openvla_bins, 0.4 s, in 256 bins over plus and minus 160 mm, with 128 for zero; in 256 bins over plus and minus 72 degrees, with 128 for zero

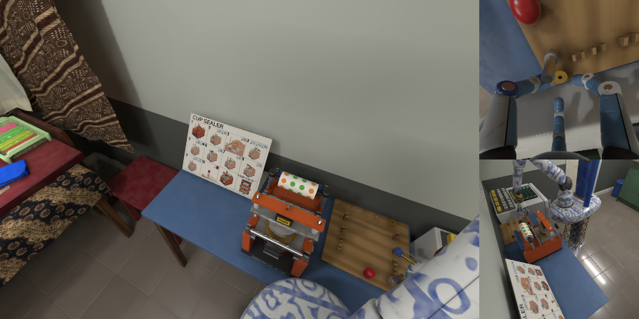R 563 414 686, 6 71 70, 97 -20 12, 45, tips 0 -31 147, 26 16 146, -26 15 146. Base. Camera 1603, 0 -69 -72

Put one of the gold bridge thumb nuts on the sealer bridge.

130 143 145 129 128 128 65 128 132 128 125 126 128 131 126 128 128 128 128
